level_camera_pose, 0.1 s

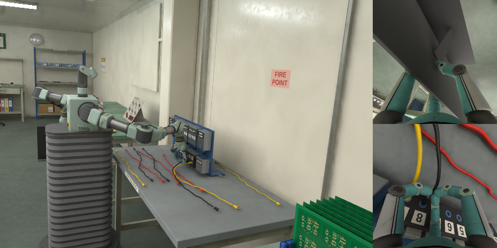R 10 610 1946, 17 98 8, -42 0 91, 2, tips 0 -14 133, 6 4 132, -4 3 133. L -1014 599 2602, -12 97 23, 42 25 -87, 0, tips 0 7 146, 5 -6 146, -4 -6 145. Base. Camera 650, 1 18 98, 100 -6 0
R502653736517598508458500591002t500500500i500500500m500500500 L246650900488597523542525413000t500500500i500500500m500500500 B500500500

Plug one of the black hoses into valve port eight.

R503653737520598509458500591000t500511493i486492488m513492488 L247649900488597523542526413057t500463468i460527451m538526454
